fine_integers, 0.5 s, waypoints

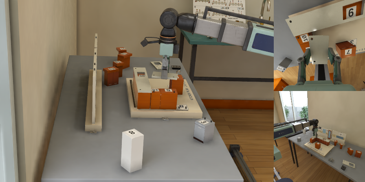R 643 -141 126, 0 -1 -100, -21 -98 1, 53. Camera 896 1551 717, -8 -93 -37, -100 6 5
64316,-14144,12586,31192,-3240,11,5312

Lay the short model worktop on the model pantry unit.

64919,-9264,10048,31439,60,46,4329
